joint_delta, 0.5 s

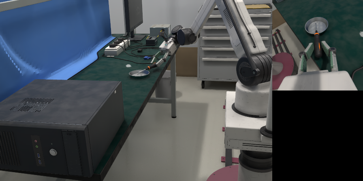R joints 53 40 138 55 107 79, 541 -352 40, 45 71 -54, 85 -53 -1, 27. Torso joints 111. Camera 163 1339 563, 26 -89 -37, -96 -26 -6

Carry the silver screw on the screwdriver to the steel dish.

R468429444382445491473
